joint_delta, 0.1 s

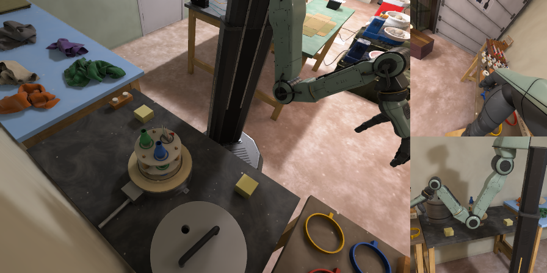R joints -25 19 125 -3 -107 3, 553 231 310, 0 0 -100, 94 35 -1, 115, tips 19 -13 147, 27 123 150, 5 126 150, -16 127 146. Torso joints 668. Base. Camera 826 -457 816, -60 20 -78, 22 97 8

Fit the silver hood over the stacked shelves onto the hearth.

R499499503499499500500t500500501i500502500m500500500r500500500 B521500504
